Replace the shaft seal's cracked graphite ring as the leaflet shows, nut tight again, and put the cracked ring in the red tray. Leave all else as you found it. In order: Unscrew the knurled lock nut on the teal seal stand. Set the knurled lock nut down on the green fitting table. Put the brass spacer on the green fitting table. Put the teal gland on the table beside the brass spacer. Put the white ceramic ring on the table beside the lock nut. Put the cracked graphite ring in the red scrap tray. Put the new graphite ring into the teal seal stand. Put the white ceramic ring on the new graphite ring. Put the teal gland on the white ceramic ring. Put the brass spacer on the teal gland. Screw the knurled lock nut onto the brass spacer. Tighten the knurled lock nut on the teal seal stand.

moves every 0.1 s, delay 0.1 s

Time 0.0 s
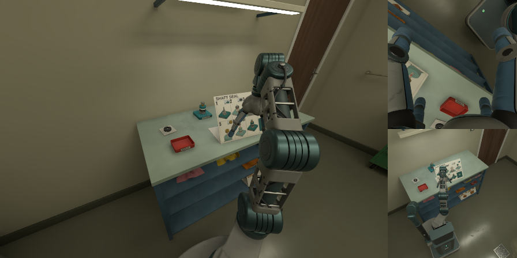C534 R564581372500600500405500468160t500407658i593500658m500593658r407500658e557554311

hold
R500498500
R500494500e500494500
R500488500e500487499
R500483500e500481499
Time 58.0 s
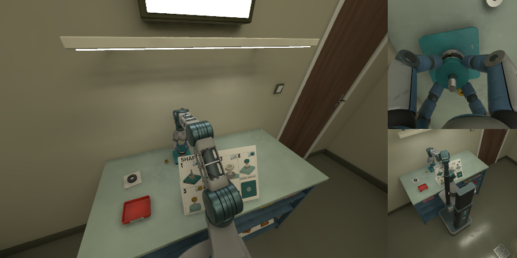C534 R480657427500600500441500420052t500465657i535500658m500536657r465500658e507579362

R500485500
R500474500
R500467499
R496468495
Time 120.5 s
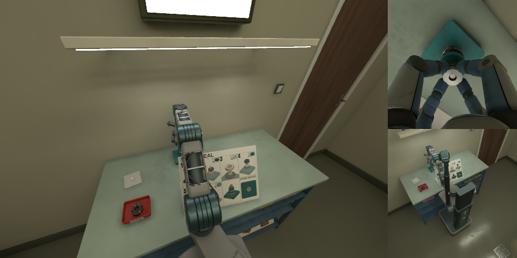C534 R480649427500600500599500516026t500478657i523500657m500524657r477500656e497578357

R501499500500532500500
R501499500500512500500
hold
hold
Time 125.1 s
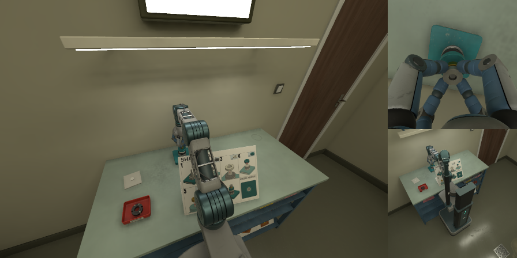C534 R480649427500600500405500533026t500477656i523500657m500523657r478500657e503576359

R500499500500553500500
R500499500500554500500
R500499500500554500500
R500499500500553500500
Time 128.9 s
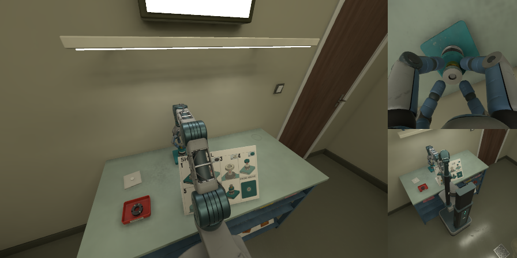C534 R480649427500600500436500577044t500469658i531500658m500531657r469500657e501576358

R500500500500446500500
R500500501500446500500
R500500500500447500500
R500500500500447500500
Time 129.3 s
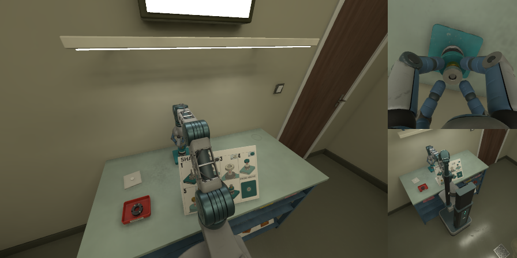C534 R480649427500600500400500508044t500469658i531500658m500531657r469500657e504576359

R500500500500450500500
R501500500500468500500
hold
hold
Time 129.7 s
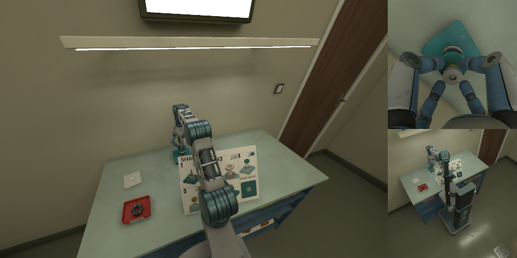C534 R480649427500600500412500453044t500469658i531500658m500531657r469500657e505577360

hold
Rt500505500i495500500m500496500r505500500
hold
R499500500t500505500i495500500m500496500r505500500
R499500500500501500500t500505500i495500500m500496500r505500500
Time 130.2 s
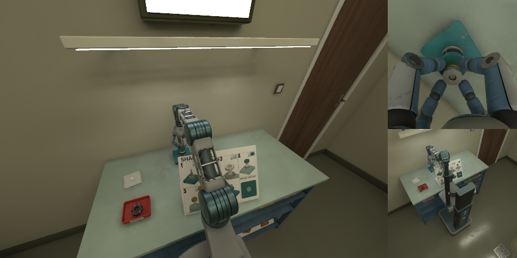C534 R480649427500600500412500453038t500472658i528500658m500529657r472500657e506576360

Rt500505500i495500500m500496500r505500500
Rt500501500i495500500m500496500r505500500
R500500500500501500500i500500499m500498500r500500499
R500500500500505500500t500511495i485500493m500487494r514500493
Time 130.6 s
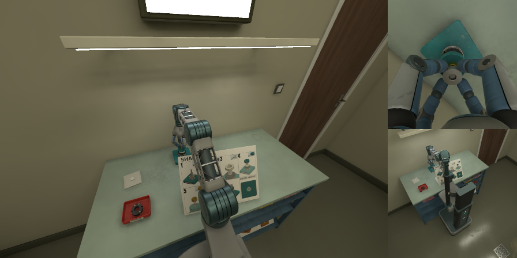C534 R480649427500600500411500454031t500476658i525500658m500525658r476500658e505577360

R500500500500522500500t500520490i472500484m500475486r527500485
R500499500500541500500t500526485i463500476m500465478r536500477
R500499500500552500500t500525486i464500477m500466479r535500478
R500499500500554500500t500524487
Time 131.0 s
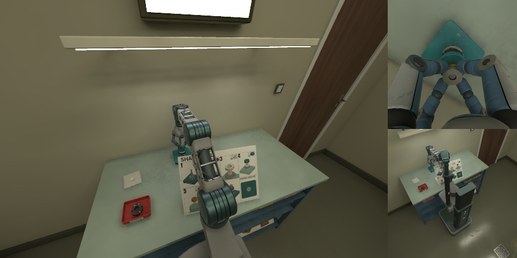C534 R480649427500600500401500483027t500478657i523500657m500523657r477500657e505576359

R500499500500554500500
R500499500500553500500
R500499500500553500500
R500499500500554500500
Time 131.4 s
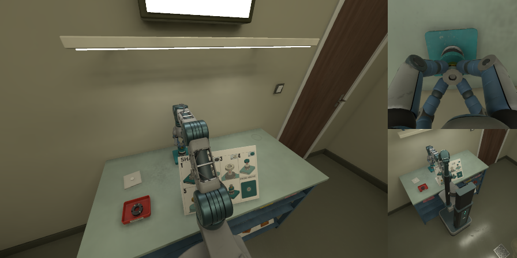C534 R480649427500600500419500558026t500478657i523500657m500523657r478500657e502576359

R500499500500554500500
R500499500500553500500
R500499500500553500500
R500499500500554500500
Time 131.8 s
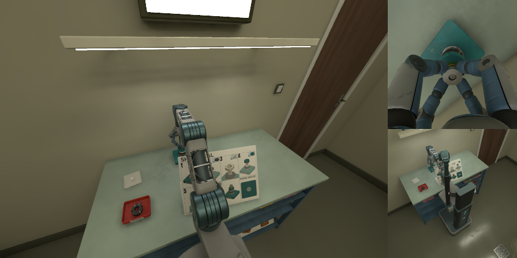C534 R480649427500600500484500599026t500478657i523500657m500523657r478500657e500577358

R500499500500554500500
R500499500500554500500
R500499500500553500500
R500499500500553500500
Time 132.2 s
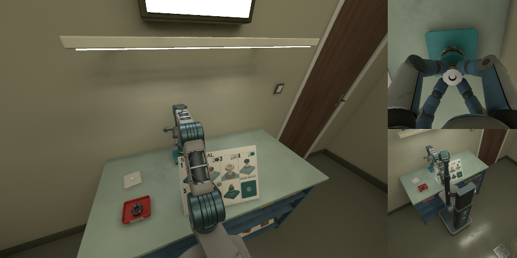C534 R480649427500600500559500581026t500478657i523500657m500523657r477500657e498577358

R500499500500554500500
R500499500501554500500
R500499500501553500500
R500499500500550500500
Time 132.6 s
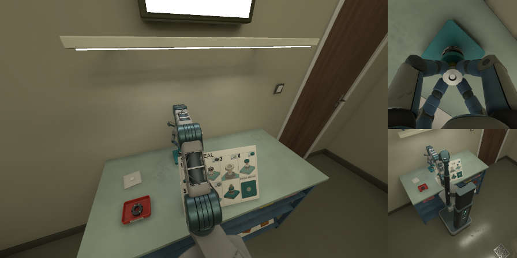C534 R480650427500600500599500515026t500478657i523500657m500523657r477500657e497578357

R500499500500532500500
R500499500500512500500
hold
hold
